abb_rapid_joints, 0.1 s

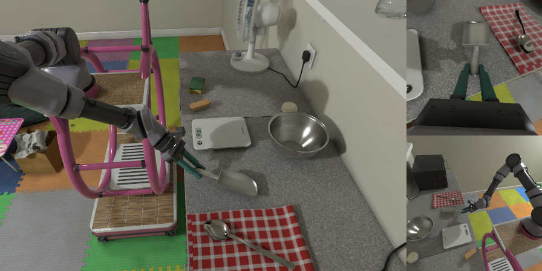R joints -2 66 51 128 26 -49 128, 585 371 40, 31 69 -66, 91 -41 0, 22. Camera 1140 337 762, -71 6 -70, 8 100 0
MoveAbsJ [-2.5,66.2,51.1,128.3,25.7,-48.6,127.5], vmax, fine, tool0;
g_MoveTo 21.6;

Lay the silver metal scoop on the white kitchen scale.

MoveAbsJ [-4.3,63.1,53.4,132.6,31.1,-53.2,130.3], vmax, fine, tool0;
g_MoveTo 0.4;
